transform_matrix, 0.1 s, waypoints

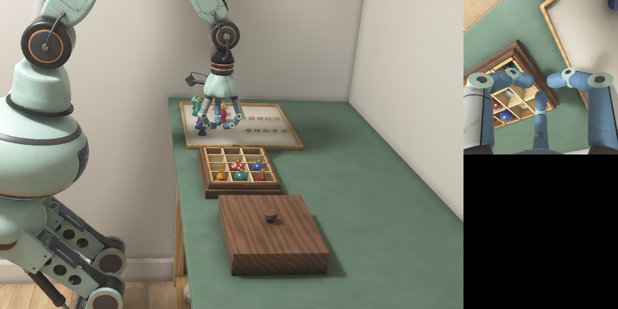R 394 -8 83, 1 -2 -100, 87 50 0, 21, tips 0 -19 133, 16 9 132, -16 9 133. Base. Camera 186 -1569 660, 14 91 -38, 99 -13 7
matrix: -0.501 0.866 0.009 0.394 0.865 0.501 -0.021 -0.008 -0.023 -0.003 -1.000 0.083; gripper: 0.021; thumb: 0.000 -0.019 0.133; index: 0.016 0.009 0.132; middle: -0.016 0.009 0.133
base: 0.000 0.000 0.000

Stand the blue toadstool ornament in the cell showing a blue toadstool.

matrix: -0.501 0.865 0.020 0.388 0.865 0.502 -0.023 0.020 -0.030 0.006 -1.000 0.082; thumb: 0.000 -0.018 0.133; index: 0.016 0.008 0.132
